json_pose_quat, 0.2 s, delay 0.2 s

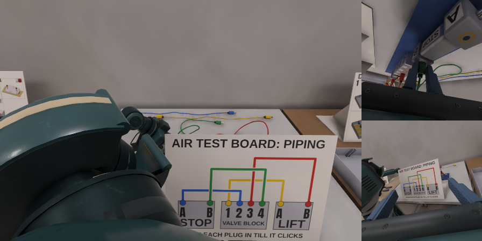R 352 -298 335, 20 98 -10, 96 -21 -16, 110. L 305 444 69, 63 -16 -76, 25 97 0, 18. Base. Head 55 40. Camera 78 70 544, 43 63 -64, 82 -57 0
{"right": {"position": [0.352, -0.298, 0.335], "rotation": [0.465, -0.612, -0.422, -0.481], "gripper": 0.110}, "left": {"position": [0.305, 0.444, 0.069], "rotation": [0.346, 0.115, 0.930, -0.045], "gripper": 0.018}, "base": [0.000, 0.000, 0.000], "head": [0.968, 0.697]}

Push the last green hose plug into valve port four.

{"left": {"position": [0.301, 0.445, 0.077], "gripper": 0.036}, "head": [0.966, 0.697]}
